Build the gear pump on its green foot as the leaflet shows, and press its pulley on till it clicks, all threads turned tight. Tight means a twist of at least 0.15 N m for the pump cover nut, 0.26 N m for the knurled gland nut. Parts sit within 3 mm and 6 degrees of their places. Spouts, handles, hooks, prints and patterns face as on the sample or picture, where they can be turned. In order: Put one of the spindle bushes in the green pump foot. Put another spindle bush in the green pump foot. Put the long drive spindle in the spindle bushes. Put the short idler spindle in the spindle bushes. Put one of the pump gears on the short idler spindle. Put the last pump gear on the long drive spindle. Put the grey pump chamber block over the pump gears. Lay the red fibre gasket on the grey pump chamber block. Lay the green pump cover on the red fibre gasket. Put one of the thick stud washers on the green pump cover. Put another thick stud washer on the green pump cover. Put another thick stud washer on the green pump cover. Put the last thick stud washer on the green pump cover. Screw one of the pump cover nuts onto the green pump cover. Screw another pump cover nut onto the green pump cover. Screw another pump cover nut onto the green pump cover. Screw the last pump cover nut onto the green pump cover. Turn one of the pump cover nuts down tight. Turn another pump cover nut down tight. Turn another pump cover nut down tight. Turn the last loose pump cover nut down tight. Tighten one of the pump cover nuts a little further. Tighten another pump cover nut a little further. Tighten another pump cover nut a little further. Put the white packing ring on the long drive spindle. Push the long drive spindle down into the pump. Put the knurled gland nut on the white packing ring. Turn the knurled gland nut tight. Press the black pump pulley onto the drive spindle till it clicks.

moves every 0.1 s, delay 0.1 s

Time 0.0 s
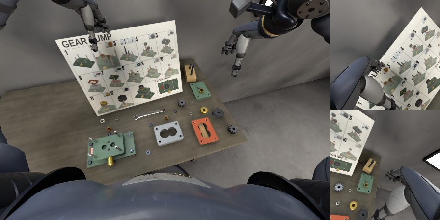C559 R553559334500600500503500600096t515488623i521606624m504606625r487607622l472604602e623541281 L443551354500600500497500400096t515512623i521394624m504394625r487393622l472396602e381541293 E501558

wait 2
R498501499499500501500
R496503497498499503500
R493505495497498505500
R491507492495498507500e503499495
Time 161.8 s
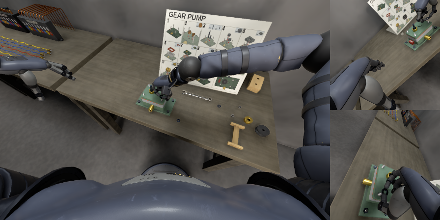C559 R494609333499600496420502561006t518531607i519561608m506544565r490541558l478541552e591537308 L401577322500600500448500415096t515512623i521394624m504394625r487393622l472396602e360544229 E501558

hold
hold
R500502500499500501500
R500504500498500502500
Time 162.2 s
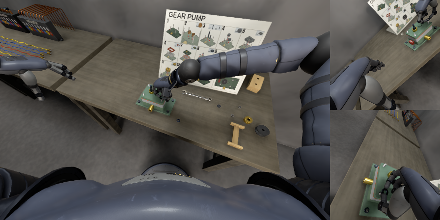C559 R495610333499600496420502560006t518531607i519561608m506544565r490541558l478541552e591537308 L401577322500600500448500415096t515512623i521394624m504394625r487393622l472396602e360544229 E501558

hold
hold
R500500500
hold
hold
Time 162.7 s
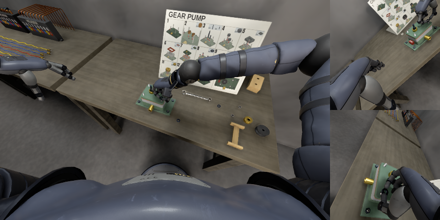C559 R494611333497600494420501560006t518531607i519561608m506544565r490541558l478541552e591538308 L401577322500600500448500415096t515512623i521394624m504394625r487393622l472396602e360544229 E501558

R501500500499500500500
hold
R500501500
R500503500
R500503500
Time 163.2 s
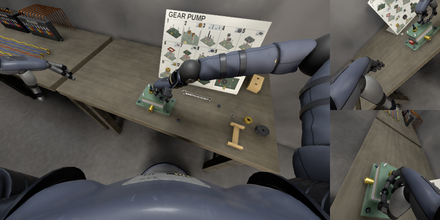C559 R495611333497600493420502560006t518531607i519561608m506544565r490541558l478541552e591539308 L401577322500600500448500415096t515512623i521394624m504394625r487393622l472396602e360544229 E501558

R500503500
R500505500
R500507500
R500506500
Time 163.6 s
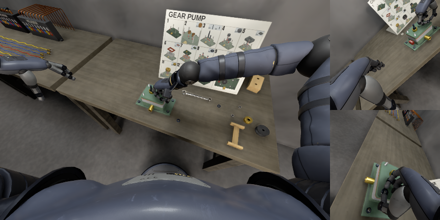C559 R495614333497600493420502560006t518531607i519561608m506544565r490541558l478541552e591540308 L401577322500600500448500415096t515512623i521394624m504394625r487393622l472396602e360544229 E501558

R500504500
hold
hold
hold
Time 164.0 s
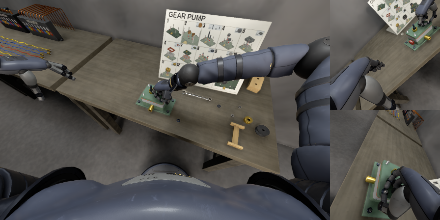C559 R495615333497600493420502560006t518531607i519561608m506544565r490541558l478541552e591541309 L401577322500600500448500415096t515512623i521394624m504394625r487393622l472396602e360544229 E501558

R500499500t500501499i500498499
Rt501500500i500499500
Rt500498500i500502500
R500499500t500497500i500503500
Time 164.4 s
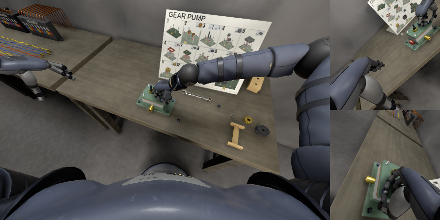C559 R494614333497600493420502560007t518531607i518561608m506544565r490541558l478541552e591541308 L401577322500600500448500415096t515512623i521394624m504394625r487393622l472396602e360544229 E501558

R500498499t499494501i499507500m500500502r500500501l500500501
R500497499t499495500i499506500m500499505r500500502
R501493500m500500506r500497504l501497503
R503488501500501500500m500500506r500499505l501497504e501489498
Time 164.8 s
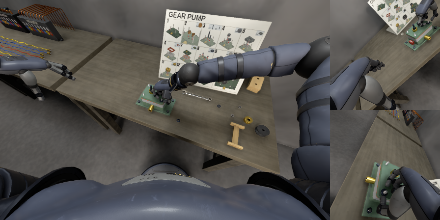C559 R495613333497600493420502560016t517525607i518568608m506544569r490540560l478540554e591540308 L401577322500600500448500415096t515512623i521394624m504394625r487393622l472396602e360544229 E501558

R512489501500505500500m500500504
R525493502500510499500m500500503r500501503
R539497503500513499500t500501500r500500502l500500501
R549498505501514500500r500500502
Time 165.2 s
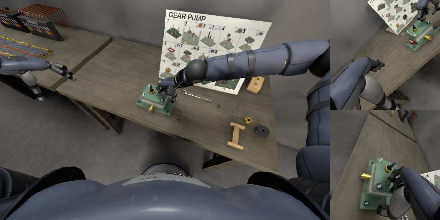C559 R505610334497600494429502570016t517525607i518569608m506544574r491540565l479538557e600538303 L401577322500600500448500415096t515512623i521394624m504394625r487393622l472396602e360544229 E501558

R553500505501513500500l500501501e538499471
R553501505500512499500
R552501506500511499500l500501501
R552501506500511499500l500500501
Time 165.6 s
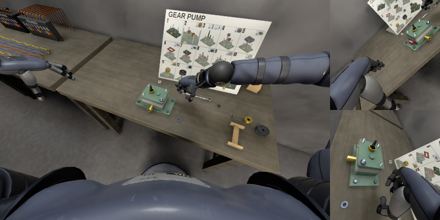C559 R527609336496600495443502582016t517526607i518569608m506544574r491540566l479539558e615538290 L401577322500600500448500415096t515512623i521394624m504394625r487393622l472396602e360544229 E501558

R553501505501511499500l500500501
R553502505501511499500e526503464
R553502505500510499500e522502465
R552501506500510499500e519504466
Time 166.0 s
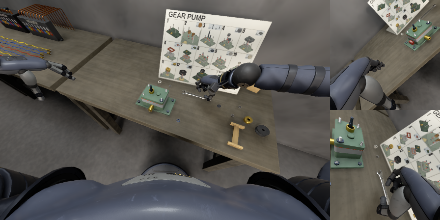C559 R550610339496600497457501590015t517526607i518569608m506544574r491540566l478539559e627540274 L401577322500600500448500415096t515512623i521394624m504394625r487393622l472396602e360544229 E501558

R551501506500510499500e516505468
R552502507500510499500e513506470
R553502507500511499500e512506470
R552502508501511499500e509506474
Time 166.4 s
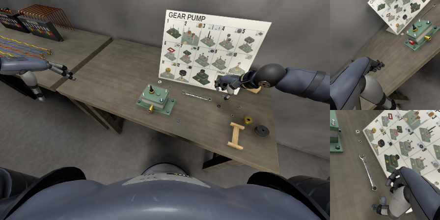C559 R573611341497600498472501596015t517526607i518569608m506544574r491540566l478539559e633543260 L401577322500600500448500415096t515512623i521394624m504394625r487393622l472396602e360544229 E501558

R551502509501510499500
R551502510500510499500
R552503511500511499500
R551503512500511499500
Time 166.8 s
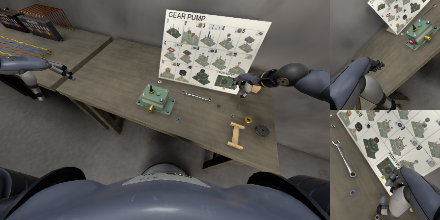C559 R599612346498600499489501599015t517526607i518569608m506544574r491540566l478539559e635545252 L401577322500600500448500415096t515512623i521394624m504394625r487393622l472396602e360544229 E501558

R550503515500510499500
R549503519500510499500
R545504525501510499500e496496514
R540505531501509499500e493493525
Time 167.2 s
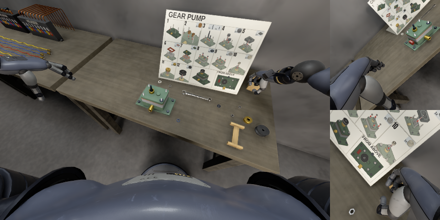C559 R617614354498600499502501600015t517526607i518569608m506544574r491540566l478539559e635545254 L401577322500600500448500415096t515512623i521394624m504394625r487393622l472396602e360544229 E501558

R532506539e489496535
R523508545500501499500e484501543
R509510549500496499500e478504549
R497512549501493499500
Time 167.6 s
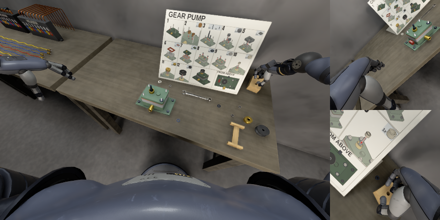C559 R627617375498600499503501600015t517526607i517569608m506544574r491540566l478539559e628545272 L401577322500600500448500415096t515512623i521394624m504394625r487393622l472396602e360544229 E501558

R491520541
R491528530501500499500
R494528517501502499500
R498523506500502499500
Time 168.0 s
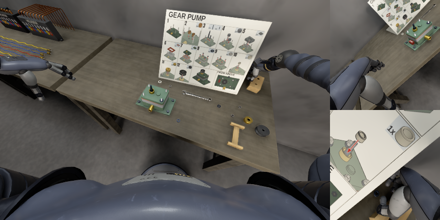C559 R625628385500600499502501600015t517526607i517569608m506544574r491540566l478539559e619552286 L401577322500600500448500415096t515512623i521394624m504394625r487393622l472396602e360544229 E501558

R500513500
hold
hold
hold
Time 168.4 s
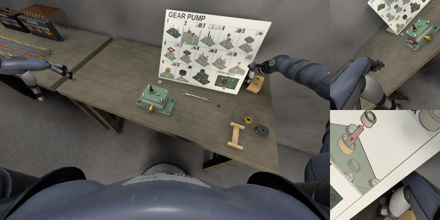C559 R624630386500600499503501600015t517526607i517569608m506544574r491540566l478539559e618554288 L401577322500600500448500415096t515512623i521394624m504394625r487393622l472396602e360544229 E501558

R500503500
R500508500
R500511500
R500512500
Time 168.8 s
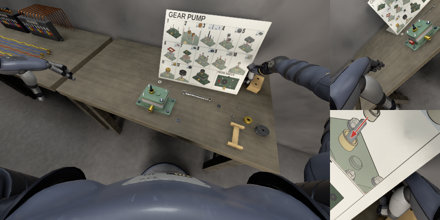C559 R624633386500600499503501600015t517526607i517569608m506544574r491540566l478539559e617556288 L401577322500600500448500415096t515512623i521394624m504394625r487393622l472396602e360544229 E501558

R500510500501501500500
R499508500
R499504500500500500500
hold
